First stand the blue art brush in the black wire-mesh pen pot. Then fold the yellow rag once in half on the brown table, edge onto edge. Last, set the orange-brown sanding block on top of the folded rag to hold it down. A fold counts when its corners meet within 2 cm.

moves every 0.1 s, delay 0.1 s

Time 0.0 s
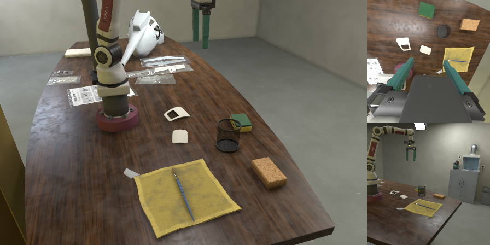C531 R512561470500600500527500404080

hold
R499503497500502500500
R498508492500505500493
R496516485500509500500
R494524477500514500495
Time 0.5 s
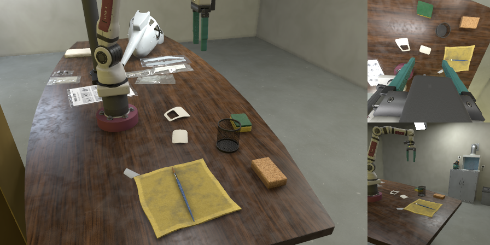C531 R512563468500600500522500403073

R493529472500518500500
R493531471500519500495
R493531471499520500500
R492530471499520500496
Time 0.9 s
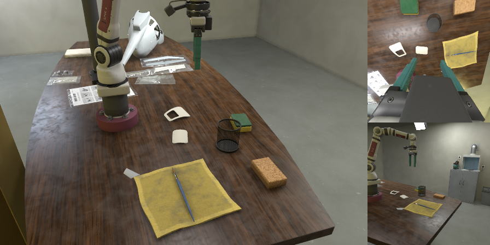C531 R509576457500600501497501400063

R492530470499520500500
R493530471499520500495
R493529472499520500500
R493529472499519500495
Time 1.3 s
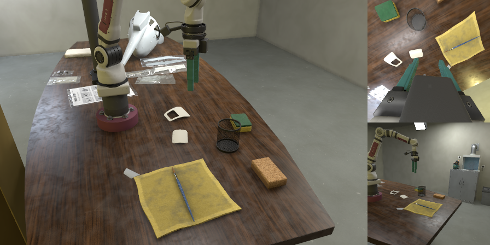C531 R506588445501600501469501405054

R493529472500519500500
R493530471499520501495
R493530471499520501500
R493529471499520500496
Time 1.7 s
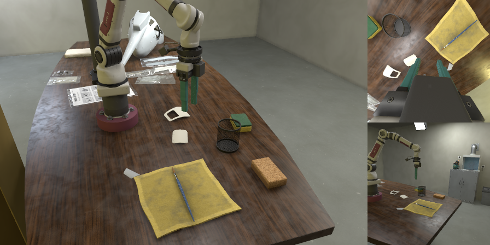C531 R503601433500600501444500417044

R493529471499520500500
R493530471499520500495
R493530471499519500500
R493530471499519500495
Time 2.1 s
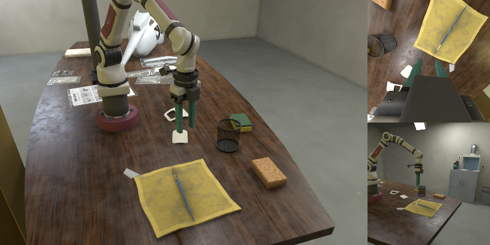C531 R500613421500600501423500437035

R493531470499520500500
R493533469499520500496
R494537471499518500500
R495543476499515500500
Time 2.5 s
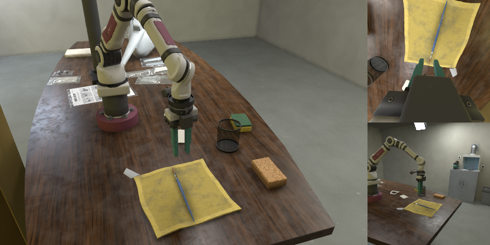C531 R497626409500600501408500460026

R496540483499510500500
R498531491499505500500
R500518497
hold
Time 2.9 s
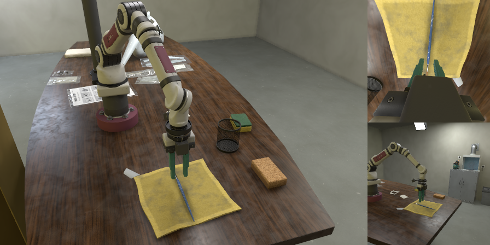C531 R495641403499600501404500472026

hold
hold
hold
R500504500499500500496
R501509500500500500490
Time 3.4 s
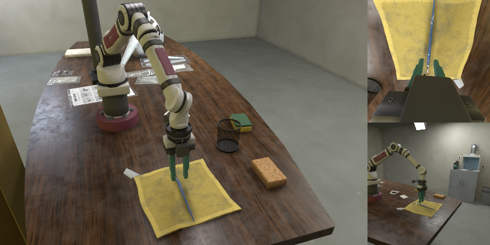C531 R495642403500600500404500472026

R501514501
R501515501
R500513501
R500510500
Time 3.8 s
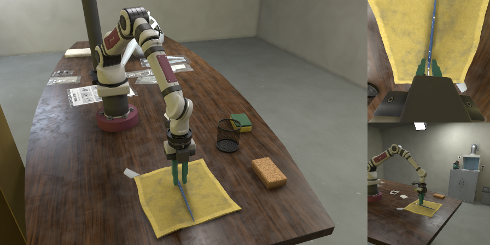C531 R496647403500600501404500472016

hold
R500501500499500500497
hold
R500500500500500500490
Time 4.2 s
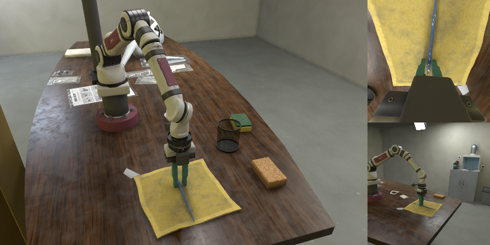C531 R496649403500600500404500472016

R500500500500500500494
R500500500500500500497
hold
hold
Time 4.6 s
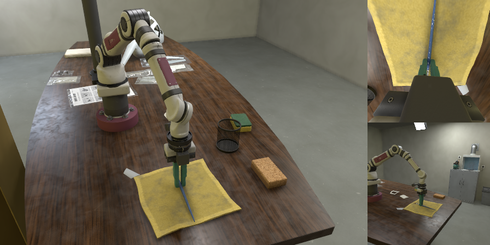C531 R496649403500600500404500472008

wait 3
R502493502502501499500
R504484506504502499500
R509473513507504500500
R514464522511505500500
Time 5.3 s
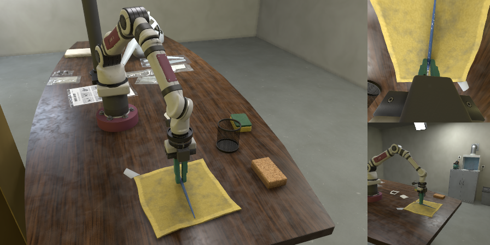C531 R497645405500600503403501474008

R520462531514507499500
R524463537516507499500
R526465539518508499500
R526465539518508499500
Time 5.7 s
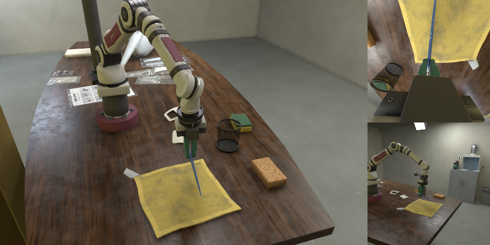C531 R505630418502597522401506484008

R526466538518508498500
R526466537518509498500
R525466535519509499500
R525467533519508499500
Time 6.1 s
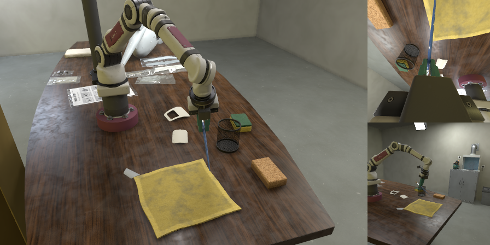C531 R516615433508589544401510498008

R525468532519508498500
R525468531518509498500
R524468530518509498500
R523470529518508499500
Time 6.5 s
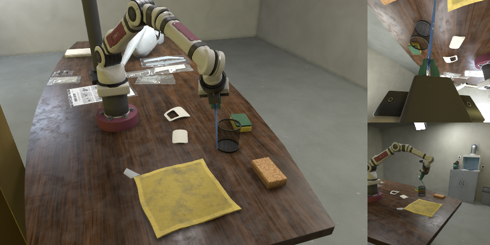C531 R526602446516576563401511513008

R523473528519508499500
R523477526519509498500
R522483524518509498500
R521488523518508499500
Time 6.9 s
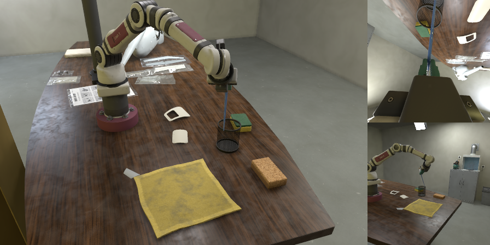C531 R535592457526557578404508527008

R520494522517508499500
R518498520516508498500
R513501514512507499500
R508502508508504499500
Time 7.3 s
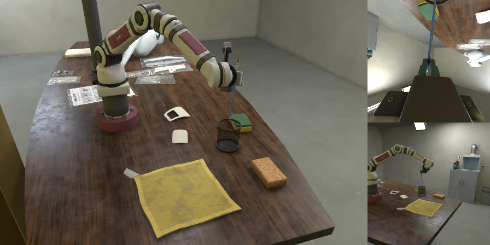C531 R543589466536538585407502538008

R504501504504502499500
hold
hold
hold
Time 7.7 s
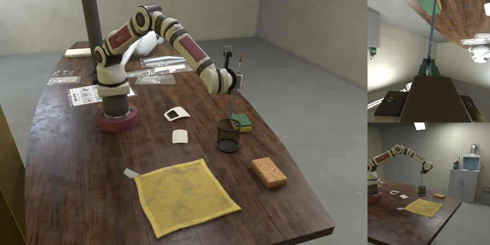C531 R545590467538533586409500541008

hold
R500506499
R499513498
R498524497
R498533495
R498538494
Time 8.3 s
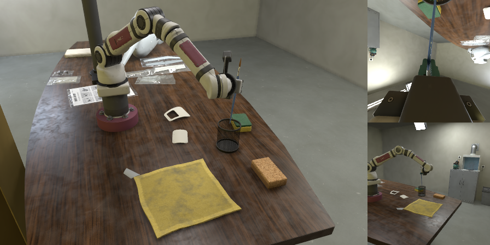C531 R544595466538533586409500540008

R498538494
R498535495
R498530496
R498521497
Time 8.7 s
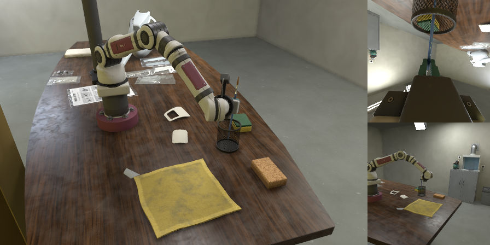C531 R543610464538533586408500540008

R499513498500500500518
R500506499
hold
hold
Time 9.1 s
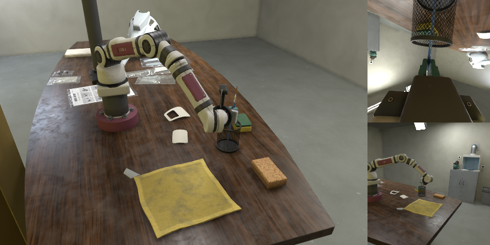C531 R543617463538533587408500540010

hold
hold
hold
hold
R499498497498498500500
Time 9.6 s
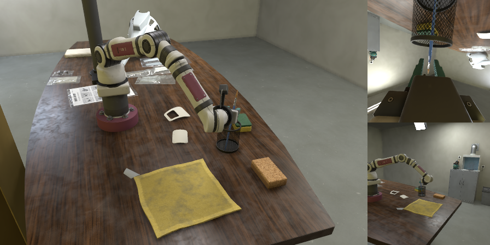C531 R543617463538533586408500540026

R497496494495496499500
R495493490492492497500
R493492486490489496500
R491492484488487495500
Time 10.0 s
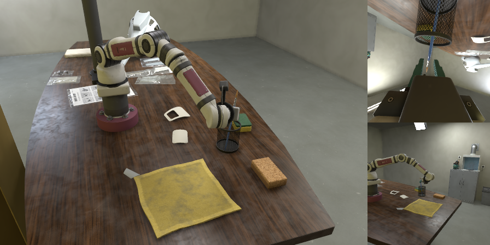C531 R541615460532539586406506532026

R490494484487486495503
R490496485488486495500
R490499485488486495500
R490501486487486495500
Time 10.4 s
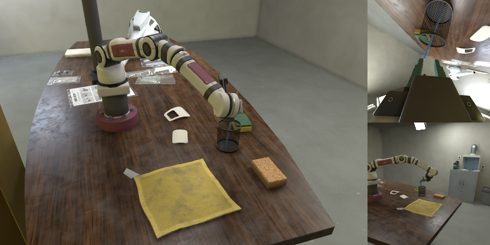C531 R537612453519553583402517512029

R489503486487486495500
R489506487487486495500
R488508488487485495500
R488508488487485495500
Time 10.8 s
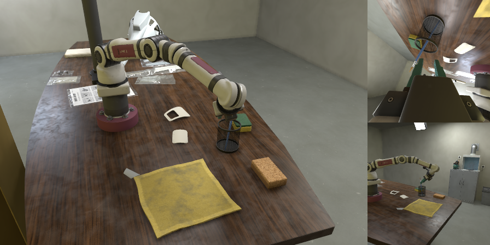C531 R533614448507567574404524488029

R489508488487486495500
R489510488487486495500
R489511488487486495503
R489511489487486495500
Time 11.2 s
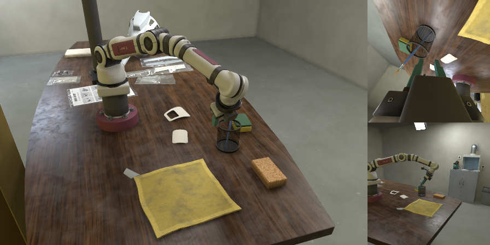C531 R528618443499579561411526464029

R490511489487486495500
R490512490487486495500
R491514490487486495500
R491515491487486495500
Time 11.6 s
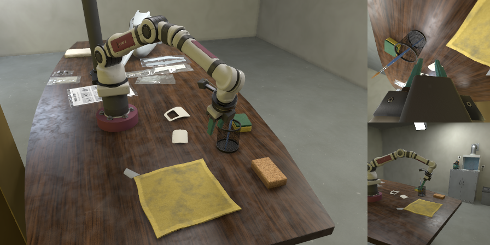C531 R524623438494589545422524442032

R492515491487486495500
R492516491487486495500
R492517491486486495500
R493518492486486495500
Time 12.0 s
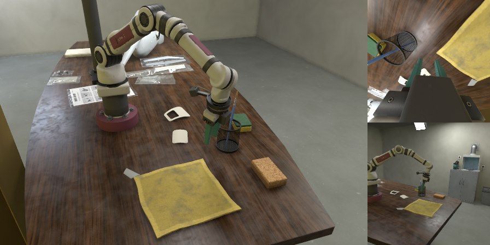C531 R520630434494596527437517424032

R493518493487487495500
R493519493487487495500
R494518493488487496500
R496514495491490497500
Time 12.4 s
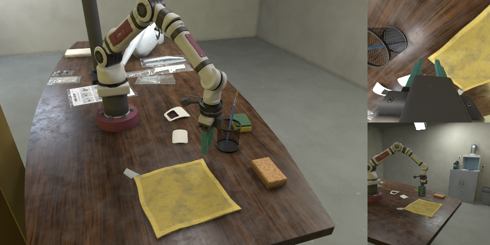C531 R517638432498600508454506411032

R497508496494494497500
R498504498496497498500
hold
hold
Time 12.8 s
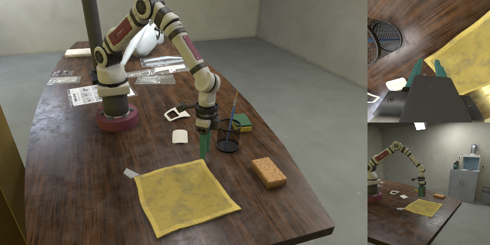C531 R516641430501600500462500408032

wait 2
R498505500
R496511501
R494518502
R493521503
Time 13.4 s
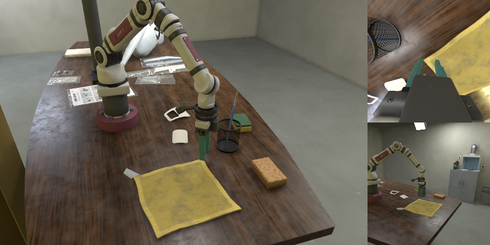C531 R515643430500600500462500408032

R495518501
R498512501
R500506500
R500502500500500501490
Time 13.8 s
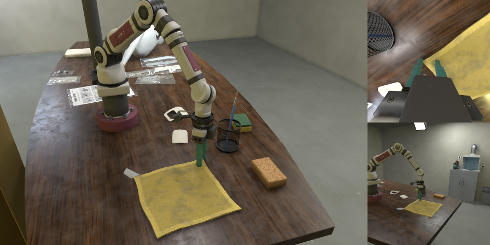C531 R514650431500600500462500408032

R499502498
R498502496501500500490
R497502495501500500490
R497502495500500500490
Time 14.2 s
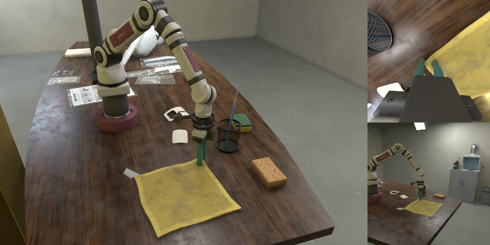C531 R513650430500600500461500408022

R498502495500500500493
R498502495500500500494
hold
R498501498
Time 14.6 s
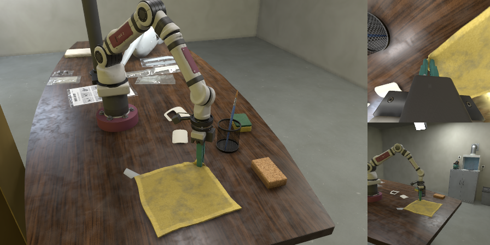C531 R512650428500600500461500408005

R498497497500502500500
R497491495500506500490
R495480492500512500500
R493471488500516500500
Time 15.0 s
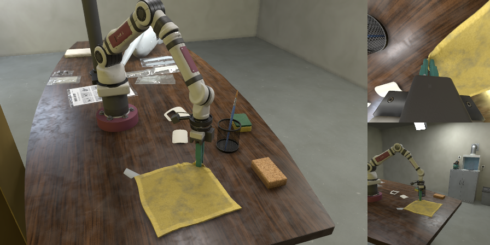C531 R512648427500600500458500409004

R491468485500519500500
R489470484500520500500
R487472483500520501500
R486473483500520501500
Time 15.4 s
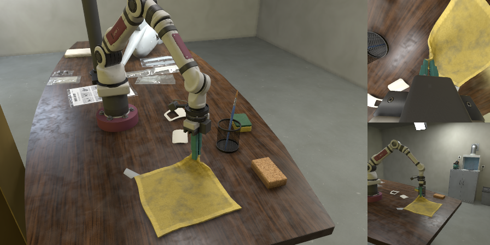C531 R508636421501600500436500423004

R485475483500520501500
R485476483500520500500
R483478483500520500500
R482479483500520500500
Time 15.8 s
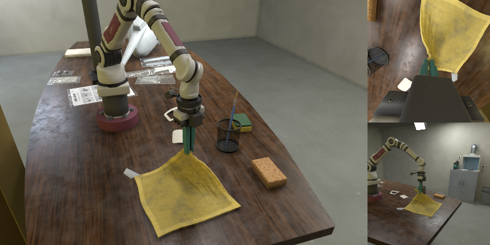C531 R502625414500600500417500444004

R480482484500520501500
R478484486500520501500
R476488488500520501500
R474491489500520500500
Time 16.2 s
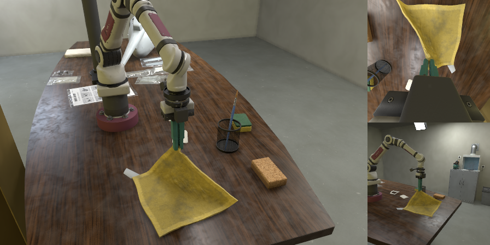C531 R494618408500600500405500470004

R472494490500520500500
R471496492500519501500
R477498495500514501500
R485499497500509501500
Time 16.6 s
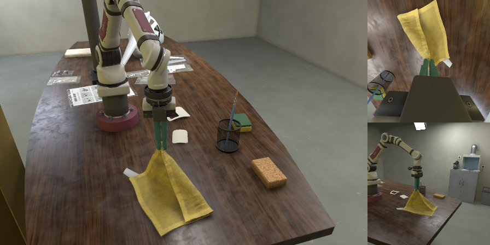C531 R482615403501600500400501498004

R493500499
R498500500500502500500
R500500500
hold
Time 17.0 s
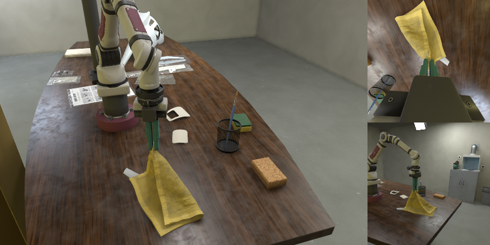C531 R478614403500600500400500506004

hold
R500500500
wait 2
R496506502
R490514505500501500500
R482527508500503500500
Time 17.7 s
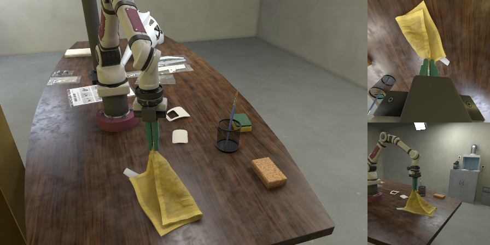C531 R478615403500600500400500506004

R476537511500506501500
R476543512500508501500
R478545512500510500500
R482541509500510500500
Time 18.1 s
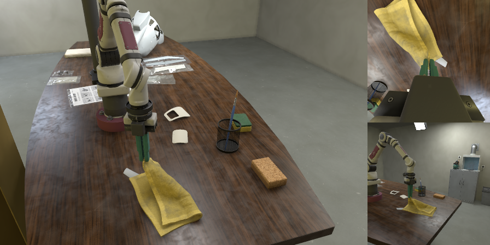C531 R469629407500600500401500513004

R485535507500508500500
R489527505500506500500
R492519504500504500510
R493510502
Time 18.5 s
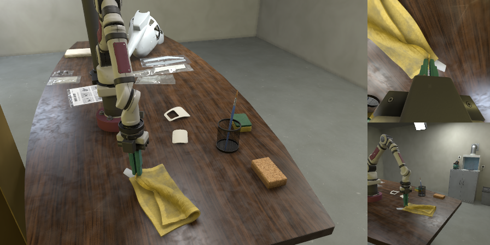C531 R463645410500600500403500524004

R493504502499501501522
R491499502
R490498502500500500513
R487499504
